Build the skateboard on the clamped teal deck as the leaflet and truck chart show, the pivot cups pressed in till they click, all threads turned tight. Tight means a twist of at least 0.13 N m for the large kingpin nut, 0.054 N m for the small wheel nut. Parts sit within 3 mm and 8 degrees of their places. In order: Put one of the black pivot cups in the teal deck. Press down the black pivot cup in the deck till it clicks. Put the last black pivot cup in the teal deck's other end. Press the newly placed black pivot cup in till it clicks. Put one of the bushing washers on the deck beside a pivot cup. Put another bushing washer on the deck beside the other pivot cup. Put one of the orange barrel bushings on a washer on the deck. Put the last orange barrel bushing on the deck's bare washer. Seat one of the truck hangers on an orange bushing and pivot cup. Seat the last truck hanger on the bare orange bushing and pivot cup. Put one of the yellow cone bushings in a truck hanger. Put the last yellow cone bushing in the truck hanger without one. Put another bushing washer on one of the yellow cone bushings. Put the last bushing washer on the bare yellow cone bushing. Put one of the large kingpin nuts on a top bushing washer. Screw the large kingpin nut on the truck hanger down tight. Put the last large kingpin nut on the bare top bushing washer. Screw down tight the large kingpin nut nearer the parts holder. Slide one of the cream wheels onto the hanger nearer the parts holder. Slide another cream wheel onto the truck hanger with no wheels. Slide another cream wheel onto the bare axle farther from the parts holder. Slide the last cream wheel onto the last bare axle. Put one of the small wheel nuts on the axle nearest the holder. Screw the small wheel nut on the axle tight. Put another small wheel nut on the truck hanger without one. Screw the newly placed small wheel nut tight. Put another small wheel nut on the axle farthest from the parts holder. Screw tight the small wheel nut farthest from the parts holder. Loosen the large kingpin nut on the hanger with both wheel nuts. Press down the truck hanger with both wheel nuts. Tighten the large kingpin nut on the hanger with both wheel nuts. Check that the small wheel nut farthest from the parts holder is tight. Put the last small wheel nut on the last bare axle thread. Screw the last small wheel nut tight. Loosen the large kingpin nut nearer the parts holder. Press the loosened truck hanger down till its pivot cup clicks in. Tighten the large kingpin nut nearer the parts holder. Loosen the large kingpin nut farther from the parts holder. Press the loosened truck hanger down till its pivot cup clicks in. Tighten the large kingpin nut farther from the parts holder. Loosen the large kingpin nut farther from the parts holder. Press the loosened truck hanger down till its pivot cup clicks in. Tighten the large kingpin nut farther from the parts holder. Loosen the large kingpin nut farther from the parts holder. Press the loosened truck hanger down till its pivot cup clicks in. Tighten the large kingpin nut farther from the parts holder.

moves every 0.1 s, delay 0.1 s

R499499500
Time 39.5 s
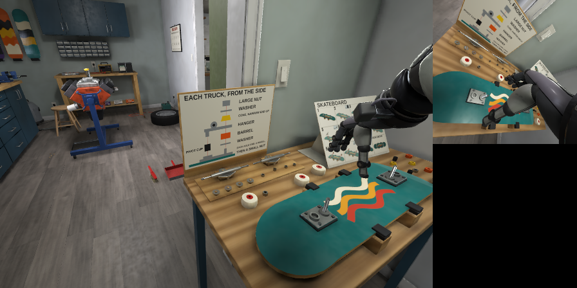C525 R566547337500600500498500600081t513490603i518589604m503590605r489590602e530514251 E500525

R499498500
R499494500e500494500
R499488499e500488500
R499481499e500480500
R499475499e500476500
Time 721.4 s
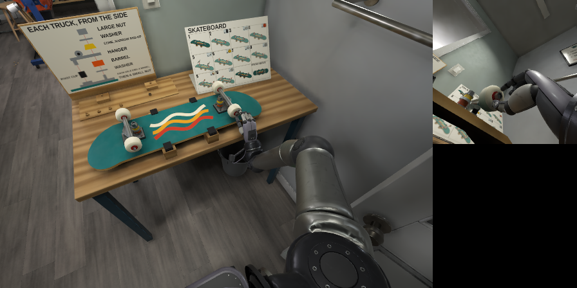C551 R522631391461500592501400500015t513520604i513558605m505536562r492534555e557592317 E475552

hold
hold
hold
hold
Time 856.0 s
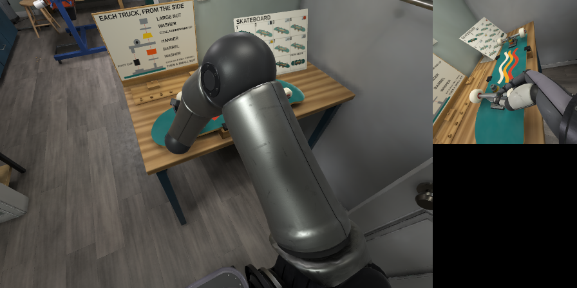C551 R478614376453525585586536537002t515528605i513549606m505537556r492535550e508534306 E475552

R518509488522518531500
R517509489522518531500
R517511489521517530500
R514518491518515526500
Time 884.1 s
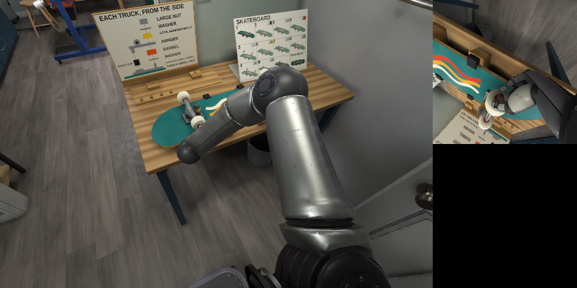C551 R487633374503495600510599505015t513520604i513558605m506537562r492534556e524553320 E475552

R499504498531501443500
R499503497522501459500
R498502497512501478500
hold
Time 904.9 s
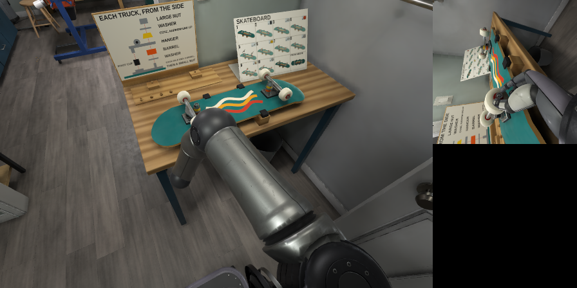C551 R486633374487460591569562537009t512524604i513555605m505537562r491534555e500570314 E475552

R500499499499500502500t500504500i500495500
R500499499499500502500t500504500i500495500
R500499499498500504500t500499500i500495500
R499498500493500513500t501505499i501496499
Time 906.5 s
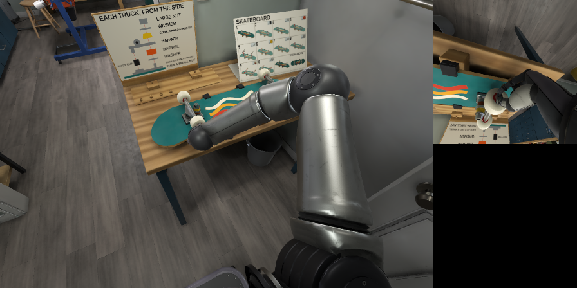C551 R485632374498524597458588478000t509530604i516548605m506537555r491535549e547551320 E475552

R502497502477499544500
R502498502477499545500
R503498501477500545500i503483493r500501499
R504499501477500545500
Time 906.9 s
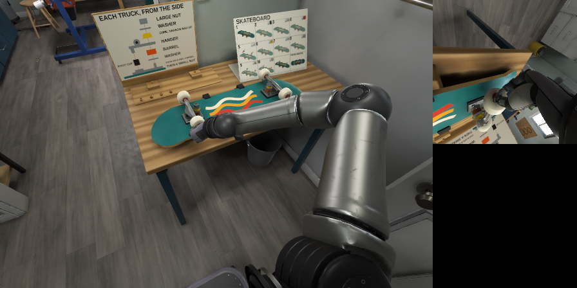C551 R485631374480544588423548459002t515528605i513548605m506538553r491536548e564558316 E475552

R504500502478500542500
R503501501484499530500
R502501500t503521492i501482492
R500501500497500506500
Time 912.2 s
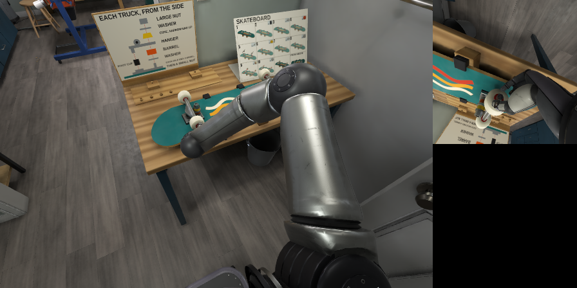C551 R485632373503505600490599495014t512521604i513558605m506537562r492534555e535551321 E475552

hold
hold
hold
hold
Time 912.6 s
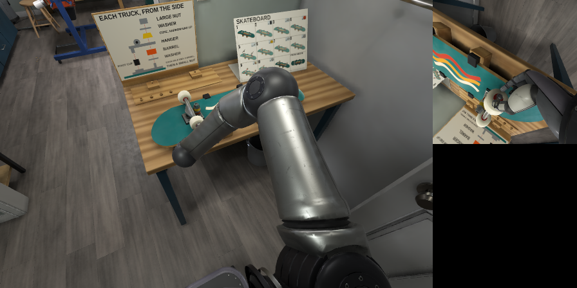C551 R485632373503496600507600503014t512521604i513558605m506537562r492534555e524552320 E475552

R499499496502506497500
R498499495503510495500
R496499497503509495500
R495500502
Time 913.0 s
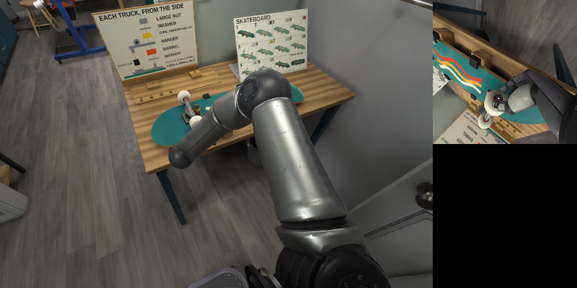C551 R485632372509494599510599505014t512521604i513558605m506537562r492534555e522553320 E475552

R497499504501502499500
hold
hold
hold
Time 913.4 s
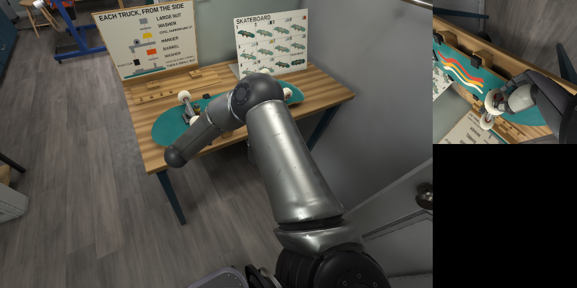C551 R485632374512493599512599506014t512521604i513558605m506537562r492534555e519555320 E475552

R499499499t500504500i500496500
R499499500500500501500i500495500
R499499500499500502500t500504500
Rt500504500i500495500
R499499499499500502500t500504500i501495500
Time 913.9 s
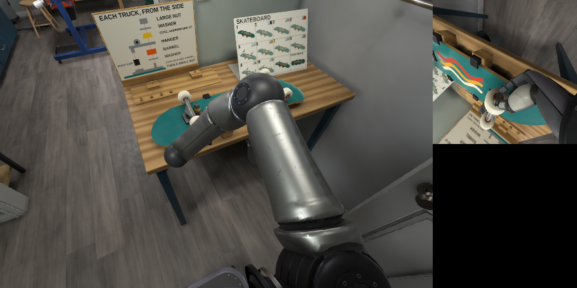C551 R485632374512494599511599505008t513525604i513554605m506537562r492534555e519555320 E475552

R500499499499500502500t500504500i501495500
Rt500504500i501495500
R500499500499500503500t500501500i500498500
R499498500496500509500t500508497i501492497m500500499r500500499
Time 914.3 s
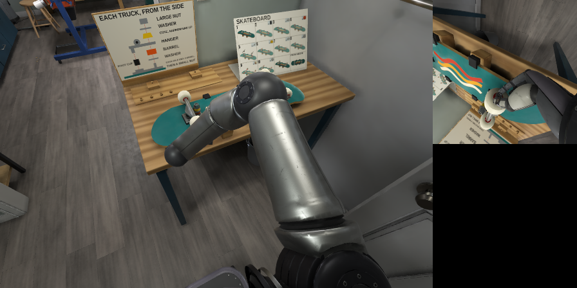C551 R484632374512495599509600504004t513527605i513550606m506537562r492534555e520554320 E475552

R499497501493500517500t501516494i502485493m500500497r500500497
R500497501490500524500t502520492i503481491e534491502
R500496500489500527500m500500497
R500497500492500521500i503482492m500500497r500500498
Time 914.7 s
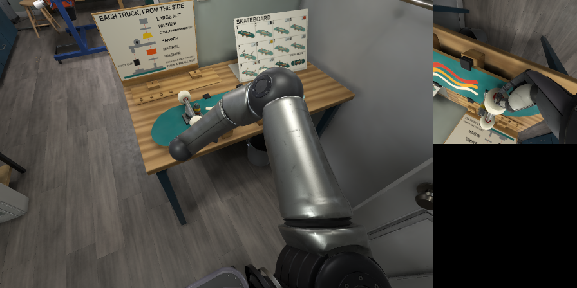C551 R484632374513505599489599496001t512529604i516548605m506537559r492534553e526553321 E475552

Ri499481491r500500498
Rt504517493m500500497r500500498
hold
Rt507517494m500500498r500500498
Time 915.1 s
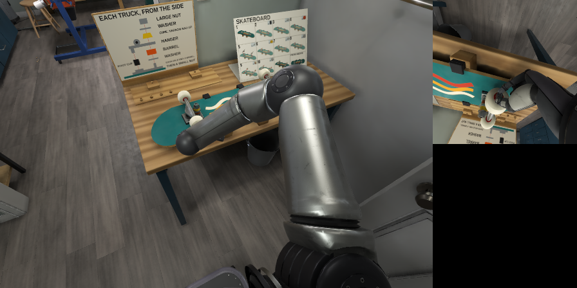C551 R484632374511512599475596491000t510530603i516548605m506537556r492534551e534551321 E475552

Rm500500498r500500498
R499500500499500501500
R499499500499500503500
R500499500498500504500t507518493m500501499r499501499
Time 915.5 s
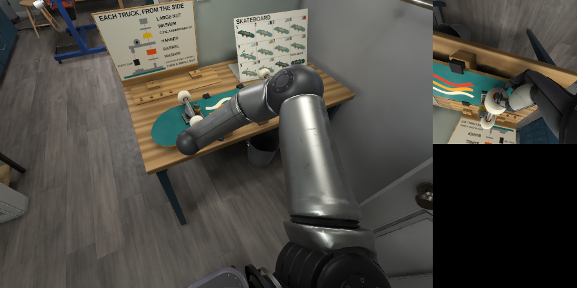C551 R484632374511513599475596490001t511529604i516548605m506537554r492534549e534551321 E475552

R500499500498500505500
R500499500498500504500
hold
Rt508518493r500501499
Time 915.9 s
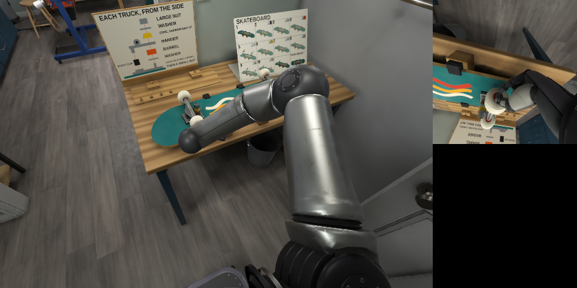C551 R484632374511515598470595488002t512529604i516548605m506538553r491535548e537552321 E475552

hold
hold
hold
hold
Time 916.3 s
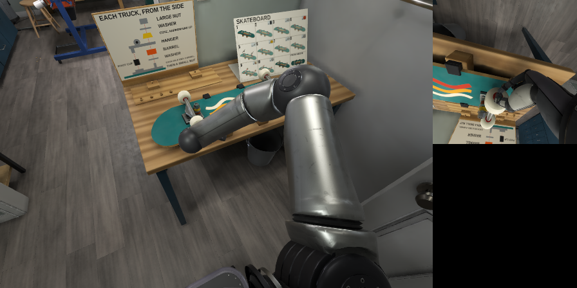C551 R484632374510516598470595488002t512529604i516548605m506538553r491536547e537552321 E475552

hold
R500500500499500503500
R500499500498500505500t509518493
R500499500497500507500
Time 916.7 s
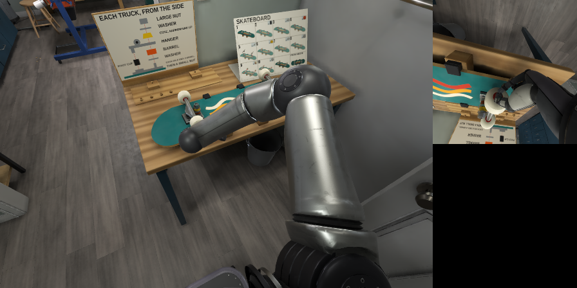C551 R485632374510516598469594488002t512529604i516548605m506538553r491536547e537552321 E475552

R500499500497500507500
hold
hold
hold
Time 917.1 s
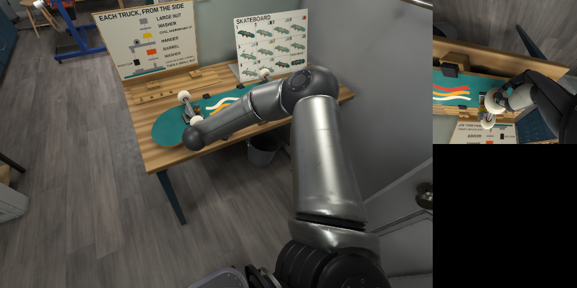C551 R485632374509520598462591485002t513529604i516548605m506538553r491536547e541552321 E475552

hold
hold
R500500500499499503500
R500499500498499505500
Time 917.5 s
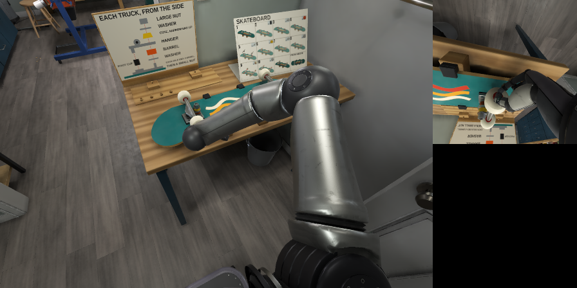C551 R485632374509520598462591485002t513529604i516548605m506538553r491536547e541552321 E475552

R500499500497500506500
R500499500497500506500t509519492
R499499500498500505500
hold
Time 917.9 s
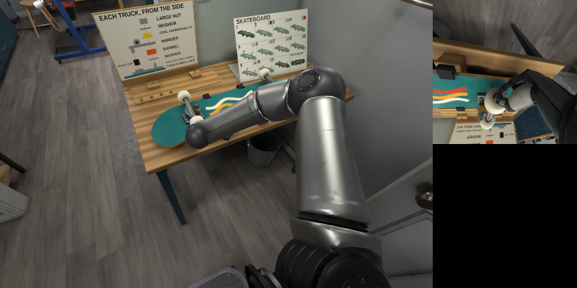C551 R484631374507523597457588482002t513529604i516548605m506538553r491536547e544552321 E475552

hold
hold
R500500500499500502500
R500500500498500504500
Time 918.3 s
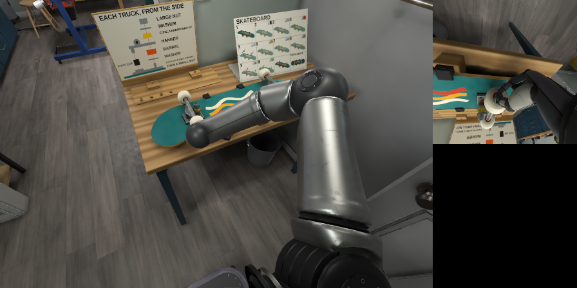C551 R484631374506524597455587481002t514529604i516549605m506538553r491536547e545552321 E475552

R500499500498500506500
R500499500498500507500
R500500500498500505500
hold
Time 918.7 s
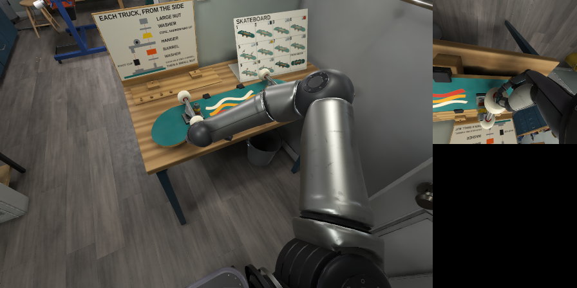C551 R484631374505527596450584479002t514529604i516549605m506538553r491536547e547553321 E475552

hold
hold
hold
R500500500499500502500
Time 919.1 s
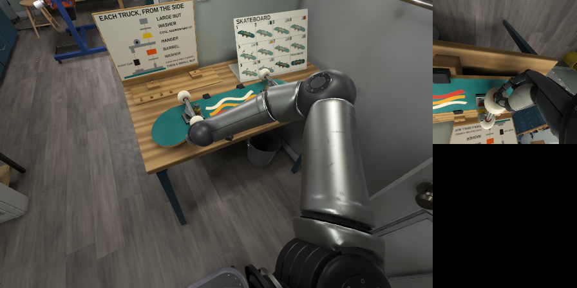C551 R484631374505527596449583479002t514529604i516548605m506538553r491536547e548553321 E475552

R500499500498500504500
R500499500498500506500
R500500500498500506500
hold
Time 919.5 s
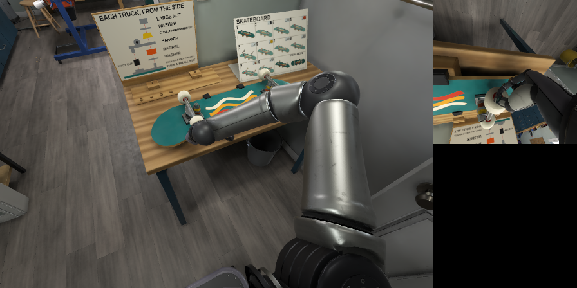C551 R485631374503529596445581477002t514529604i516549605m506538553r491536547e550554320 E475552

hold
R499500500
hold
hold
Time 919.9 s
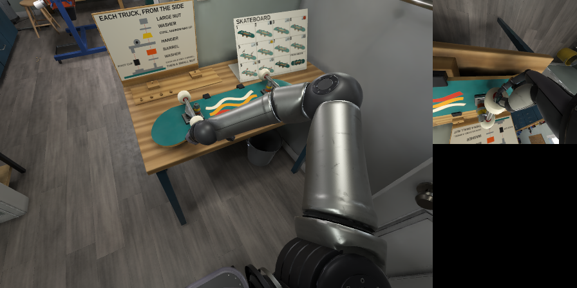C551 R485631374503530595443579477002t513529604i516548605m506538553r491536547e551554320 E475552

R499500500499500502500
R500500500498500504500
R500500500498500505500
R500500500498500505500
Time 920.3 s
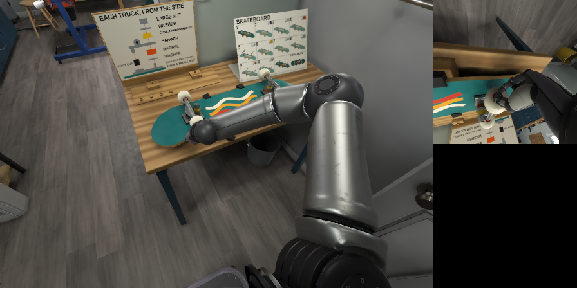C551 R485631374502531595441577476002t513529604i516549605m506538553r491536547e552555320 E475552

R500500500498500504500
hold
R499500500
hold
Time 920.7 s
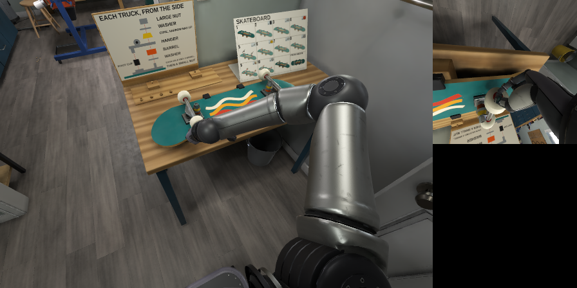C551 R485631374501533594439575475002t513529604i516549605m506538553r491536547e554555320 E475552

hold
R499500499502500496500t505510497i499489496
R499501499504500491500t500499500i500499500
R499501498505500488500t500498500i500501500
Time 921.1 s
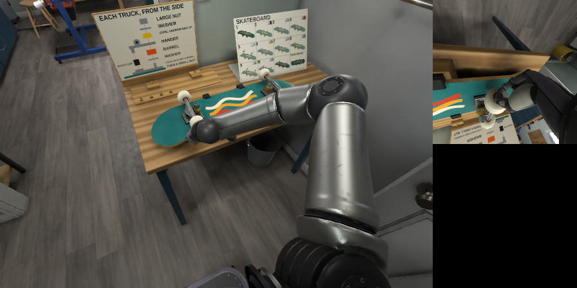C551 R485631374502532595440576475002t512529604i515549606m506538553r491536547e553555320 E475552

R498501499505500487500t501497500i501503500
R499500498505500487500t501497500i500504500
R499500498505500488500t501495500i500507500m500499502r500499502
R500499498t501494500i498506500m500500505r500499504
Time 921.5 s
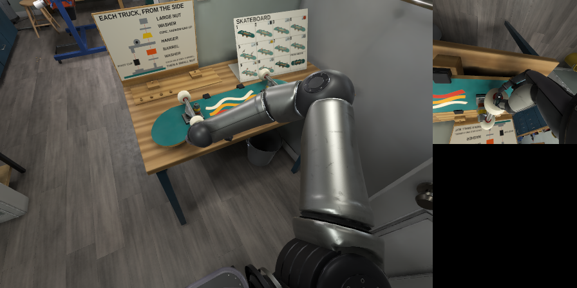C551 R485632374506526596452585480008t512525604i516552606m506538553r491536547e547553320 E475552

R499499498502500496500t501497501m500500505r500498505
Ri497502500m500500505r500499505
Rm500500504r500499505
Rm500499504
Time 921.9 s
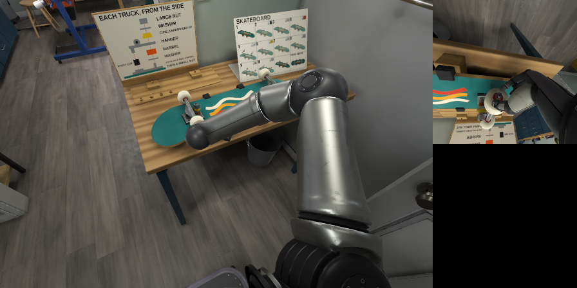C551 R485632374507523597457588482014t513521605i514557606m506537559r491534552e545553321 E475552

Rm499500502
R499500499503500494500m499500501e488495500
R499501499507500483500m500500501
R499501499509501479500m500500501
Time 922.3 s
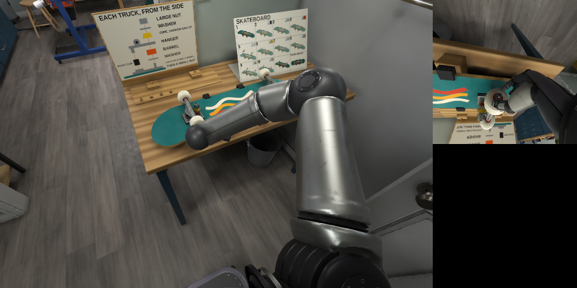C551 R485632373507522597459590483014t513521605i513558606m505537561r491533555e544552321 E475552

R498500499507501484500
hold
hold
hold
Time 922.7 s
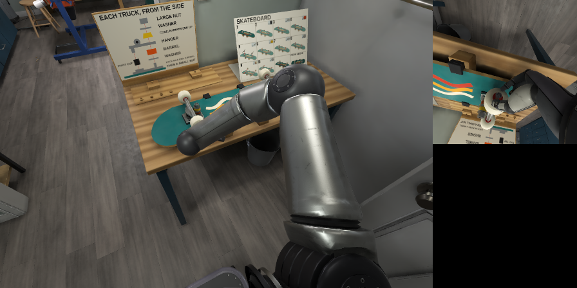C551 R485632374511513599475596490014t513521605i513558606m505537562r491533555e535551321 E475552

hold
hold
hold
hold
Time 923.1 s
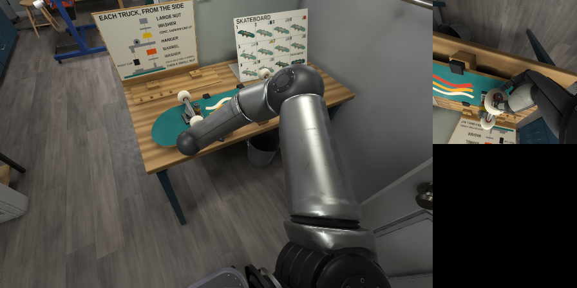C551 R485632374511513599475596490014t513521605i513558606m505537562r491533555e534551321 E475552

R499499499
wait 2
R499499500499500501500t500506500i500494500
R499499501499500502500
R499499501499500503500t499506500i500494500
R499498501499500503500t500506500i501493500
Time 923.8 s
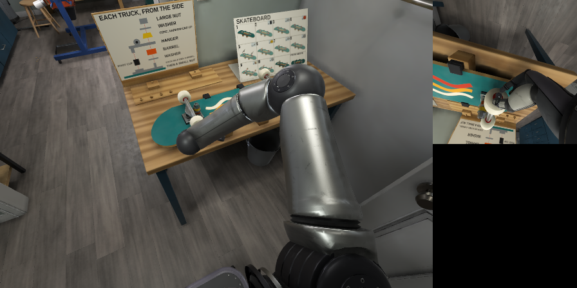C551 R484632374511514598474596489007t513525605i513553606m505537562r491533555e535551321 E475552

Rt500501500i501493500
R499499501499500502500i501493499
R500499501498500505500t500507498i501493498
R500498501497500508500t500518494i502485494m500500498r500501498
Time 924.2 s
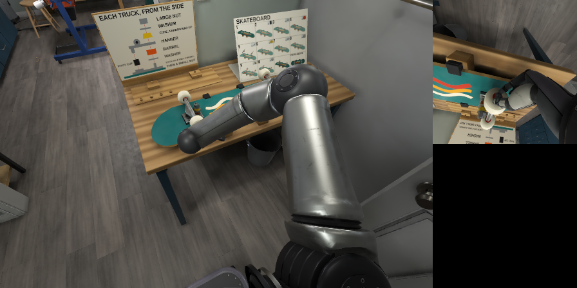C551 R484632374511515598471595488005t514526605i514549606m505537562r491533555e536551321 E475552

R501498502497500509500t502527489i504478489m500500497r500500497
R502498502497499509500t503528488i505475487
R501499502497499507500m500500497r500500498
R501499502498500505500m500500497r500500498
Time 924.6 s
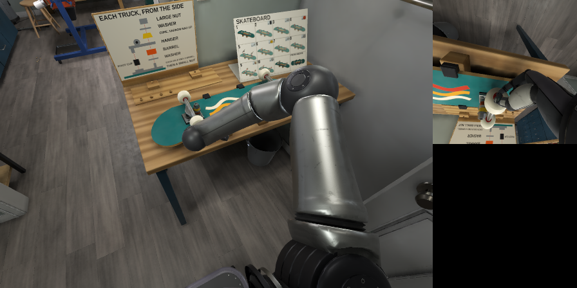C551 R485632374508520598462591485001t512529605i513548606m505537560r491534553e540552321 E475552

Rr500500498
hold
Rm500500497r500501498
hold
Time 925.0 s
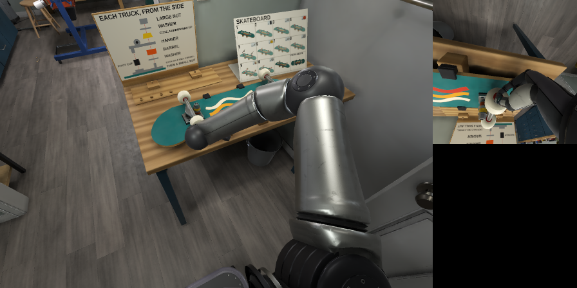C551 R485632374508521597459590484001t512529604i513548606m505537557r491534550e543552321 E475552

hold
R500500501501500497500t504520492i504480491r500500499
R499500501503500493500t501507498i501493498m500500501
R499500500504500490500t500499500i500501500r500500501
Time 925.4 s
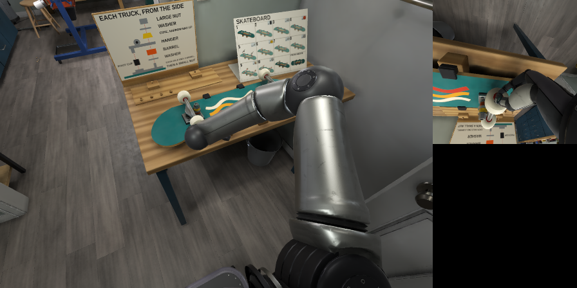C551 R485632374508521597460590484001t512529604i513548606m505537555r491535549e542552321 E475552

R499500500504500489500t500498500i500502500
R500500500503500492500t500497500i500503500r500500501
R500500500t500496500i500504500
Rt499491500i499509499m500499503r500499502
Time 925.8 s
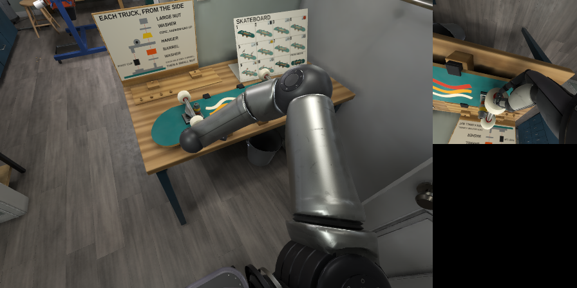C551 R485632374510516598470595488005t512527605i513551606m505537556r491535550e538551321 E475552

Rt500490500i499510499m500499504r500499504
Rt500491500i499509499m500500504r500499504
Ri500503500m500500504r500500503
Ri500499500m500500502r500500502
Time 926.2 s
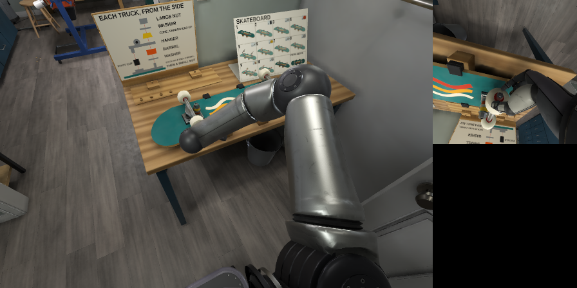C551 R485632374510515598471595488019t512518604i512561605m505536560r491533554e537551321 E475552

Rt501506499i501496500m500500502
Rt501517496i501487497m500500499r500500499
Rt502521495i502485496m500500497r500500497
Rt501518495i502486496
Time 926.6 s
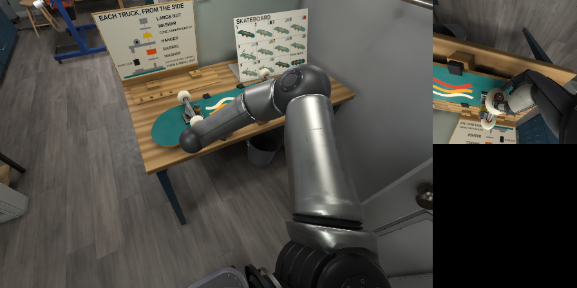C551 R485632374510515598471595488007t513526603i513554604m505536561r491534554e537551321 E475552

Rt499492502i499508502m500500502r500500502
hold
R498500499501500499500t500499501i500500501m500500502r500500502
R497500500501500497500t501511497i501489497m500500498r500501498
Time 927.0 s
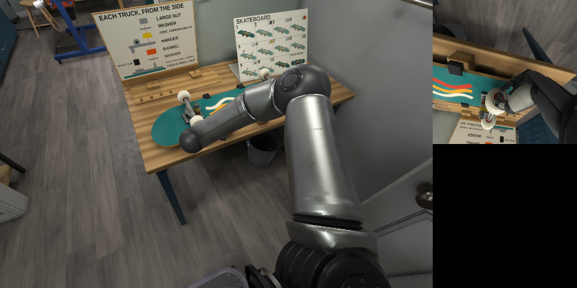C551 R485632374510516598471595488011t513523604i513557605m505536562r491533555e537551321 E475552

Rt502520494i503480494r500500497
R498499499500500499500t502521492i503480492m500500497
R499499499500500501500t501516495i502487495m500500497r500500498
R499499499499500502500t501516494i501486494r500500498
